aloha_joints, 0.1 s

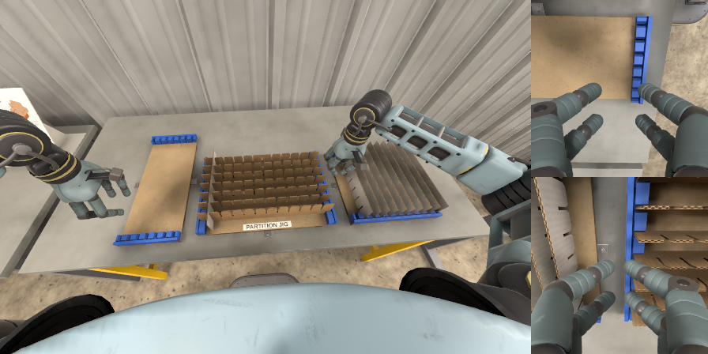R joints 58 59 -63 108 -105 94 134, 451 -262 113, 0 0 -100, -2 100 0, 8, tips 19 -12 131, 19 12 131, -19 12 131, -19 -12 131. L joints 84 95 -82 131 -89 91 -143, 339 356 181, 0 0 -100, -100 -2 0, 34, tips 19 25 131, 19 -25 131, -19 -25 131, -19 25 131. Torso joints 740. Base. Head -4 57. Camera 122 -4 594, 54 -4 -84, -7 -100 0
[1.458, 1.655, -1.438, 2.287, -1.552, 1.582, -2.493, 0.31, 0.019, 0.025, 0.131, 0.019, -0.025, 0.131, -0.019, -0.025, 0.131, -0.019, 0.025, 0.131, 1.018, 1.034, -1.104, 1.893, -1.836, 1.633, 2.339, 0.07, 0.019, -0.012, 0.131, 0.019, 0.012, 0.131, -0.019, 0.012, 0.131, -0.019, -0.012, 0.131, 0.740, 0.000, 0.000, 0.000, -0.070, 0.997]

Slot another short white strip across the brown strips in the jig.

[1.458, 1.654, -1.438, 2.286, -1.553, 1.583, -2.492, 0.31, 0.019, 0.026, 0.131, 0.019, -0.025, 0.131, -0.019, -0.026, 0.131, -0.019, 0.025, 0.131, 0.982, 1.158, -1.083, 1.846, -1.808, 1.574, 2.186, 0.08, 0.019, -0.013, 0.131, 0.019, 0.012, 0.131, -0.019, 0.013, 0.131, -0.019, -0.013, 0.131, 0.740, 0.000, 0.000, 0.000, -0.071, 0.997]
